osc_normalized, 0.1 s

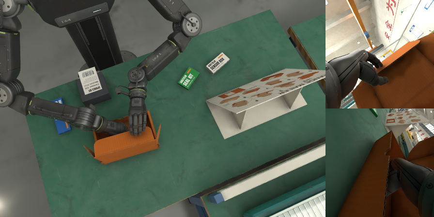R 511 -42 816, 27 -4 -96, 29 96 4, 40, tips 12 12 104, 18 64 106, 3 65 105, -10 66 102, -23 67 92. L 564 23 996, 79 -32 -52, -50 17 -85, 33, tips 13 -18 105, 18 -61 105, 4 -66 105, -10 -63 101, -23 -63 92. Base. Camera 801 36 1927, -28 12 -95, 38 93 0

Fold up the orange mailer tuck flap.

[0.000, 0.000, 0.000, 0.000, 0.000, 0.000, -0.18, 0.000, 0.000, 0.000, 0.000, 0.000, 0.000, 0.000, 0.000, 0.000, 0.000, 0.000, 0.000, 0.000, 0.000, 0.000, -0.035, 0.017, 0.062, 0.036, 0.016, 0.041, -0.06, 0.000, 0.015, 0.000, 0.000, -0.019, 0.000, -0.004, -0.017, 0.003, -0.002, -0.020, 0.001, 0.000, -0.014, 0.000, 0.000, 0.000, 0.000]
